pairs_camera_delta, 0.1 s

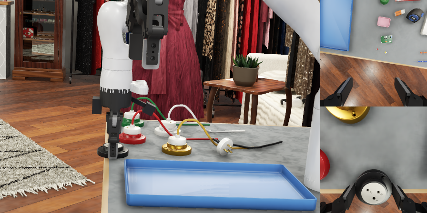R -113 97 1257, -7 98 21, 8 21 -97, 74. L -23 -70 716, -7 98 21, 24 22 -94, 85. Camera 380, 7 -98 -21

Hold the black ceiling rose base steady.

R: position x=+4 y=-7 z=-3 rotation rx=+0.7 ry=-3.8 rz=-1.1 grip=-10
